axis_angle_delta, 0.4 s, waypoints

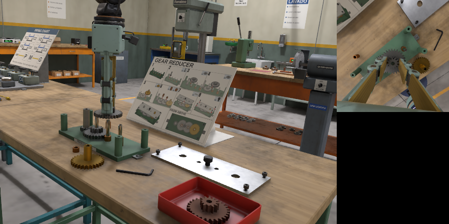R 620 -133 136, 1 0 -100, -73 -69 -1, 40. Base. Camera 37 -883 356, 74 63 -24, 66 -75 7

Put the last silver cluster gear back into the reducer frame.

position: 0.0 0.0 -1.8; rotation: -0.46 0.88 0.11 0.4; gripper: 0.1
base: 0.0 0.0 0.0
